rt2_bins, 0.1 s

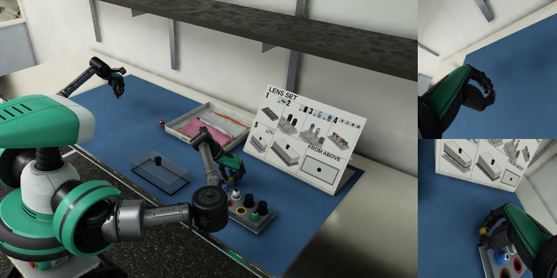R 597 -239 36, 4 -1 -100, 76 -64 4, 20, tips 15 29 125, 24 64 126, 6 64 125, -10 40 67, -22 39 59. L 655 513 119, 4 3 -100, -88 -47 -5, 16, tips 15 -30 124, 24 -60 125, 6 -63 125, -10 -43 56, -22 -42 51. Base. Camera -241 -873 906, 62 55 -55, 66 -75 0

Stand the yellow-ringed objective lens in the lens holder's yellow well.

0 128 128 128 128 128 128 210 128 126 128 128 126 128 128 129 128 128 128 128 128 128 128 128 128 128 128 128 128 252 128 128 128 128 128 128 128 128 128 128 128 128 128 128 128 128 128 128
